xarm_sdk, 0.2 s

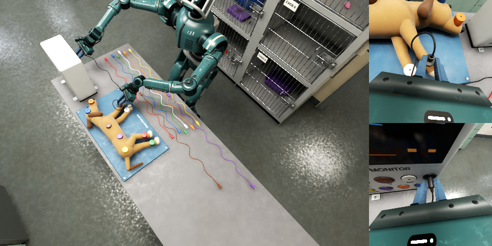R 712 -400 145, 71 -25 -66, 0 -94 35, 20. L 672 47 88, 68 -20 -71, -29 -96 0, 20. Base. Camera 894 831 1266, -34 -31 -89, -77 64 7
right.set_servo_cartesian([711.6, -399.8, 145.1, 152.1, -42.0, 19.3])
right.set_gripper_position(152)
left.set_servo_cartesian([671.6, 46.9, 87.6, 180.0, -45.1, -16.6])
left.set_gripper_position(152)
base.move(0.0, 0.0, 0.0)

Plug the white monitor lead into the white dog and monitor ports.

right.set_servo_cartesian([691.6, -394.1, 162.6, 152.5, -42.8, 16.6])
left.set_servo_cartesian([647.5, 57.6, 109.2, 181.9, -43.1, -19.4])
base.move(0.2, -0.1, 0.0)
